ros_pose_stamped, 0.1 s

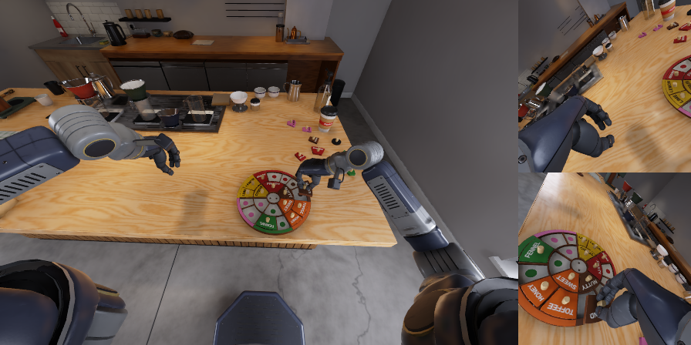R 493 -153 1018, 0 0 -100, 57 82 0, 7, tips 15 34 125, 24 56 126, 6 57 125, -10 40 64, -21 39 58. L 446 273 1152, 0 0 -100, -100 1 0, 15, tips 15 -32 125, 24 -62 126, 6 -62 125, -9 -40 66, -21 -39 59. Base. Camera 111 3 1531, 65 2 -76, 3 -100 0
right_pose: {position: {x: 0.4927, y: -0.1529, z: 1.0178}, orientation: {x: -0.299, y: -0.954, z: 0.001, w: 0.001}}
right_gripper: {position: 0.0071}
right_thumb: {thumb_x: 0.0150, thumb_y: 0.0343, thumb_z: 0.1246}
right_index: {index_x: 0.0236, index_y: 0.0557, index_z: 0.1256}
right_middle: {middle_x: 0.0060, middle_y: 0.0571, middle_z: 0.1248}
right_ring: {ring_x: -0.0100, ring_y: 0.0400, ring_z: 0.0643}
right_little: {little_x: -0.0211, little_y: 0.0393, little_z: 0.0580}
left_pose: {position: {x: 0.4464, y: 0.2726, z: 1.1519}, orientation: {x: 0.702, y: -0.712, z: 0.001, w: 0.001}}
left_gripper: {position: 0.0149}
left_thumb: {thumb_x: 0.0154, thumb_y: -0.0317, thumb_z: 0.1245}
left_index: {index_x: 0.0235, index_y: -0.0616, index_z: 0.1256}
left_middle: {middle_x: 0.0061, middle_y: -0.0615, middle_z: 0.1253}
left_ring: {ring_x: -0.0095, ring_y: -0.0402, ring_z: 0.0658}
left_little: {little_x: -0.0213, little_y: -0.0387, little_z: 0.0594}
base: {forward: 0.0000, left: 0.0000, turn_left: 0.000}

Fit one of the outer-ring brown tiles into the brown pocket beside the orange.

right_pose: {position: {x: 0.4907, y: -0.1404, z: 1.0142}, orientation: {x: -0.249, y: -0.969, z: -0.004, w: -0.001}}
right_gripper: {position: 0.0051}
right_thumb: {thumb_x: 0.0152, thumb_y: 0.0356, thumb_z: 0.1243}
right_index: {index_x: 0.0239, index_y: 0.0550, index_z: 0.1257}
right_middle: {middle_x: 0.0064, middle_y: 0.0568, middle_z: 0.1250}
right_ring: {ring_x: -0.0100, ring_y: 0.0401, ring_z: 0.0648}
right_little: {little_x: -0.0215, little_y: 0.0393, little_z: 0.0587}
left_pose: {position: {x: 0.4462, y: 0.2723, z: 1.1523}, orientation: {x: 0.702, y: -0.712, z: 0.001, w: 0.001}}
left_thumb: {thumb_x: 0.0153, thumb_y: -0.0317, thumb_z: 0.1246}
left_index: {index_x: 0.0240, index_y: -0.0620, index_z: 0.1256}
left_middle: {middle_x: 0.0060, middle_y: -0.0612, middle_z: 0.1253}
left_little: {little_x: -0.0212, little_y: -0.0387, little_z: 0.0595}
base: {forward: -0.0001, left: -0.0001, turn_left: 0.000}
